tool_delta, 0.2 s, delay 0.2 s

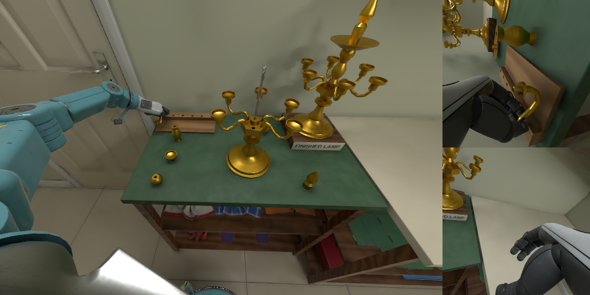R 452 195 100, -9 99 10, 76 0 65, 52, tips 15 13 124, 24 80 125, 6 80 125. L -278 444 637, 3 76 64, -100 0 5, 3, tips 15 -38 124, 23 -55 125, 6 -57 125. Base. Camera 489, 0 72 69, 100 0 0

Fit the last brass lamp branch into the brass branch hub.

R500500500500500500499t500500500i500500500m500500500 L497500496500500500497t501489496i499507498m500505498 B500500500
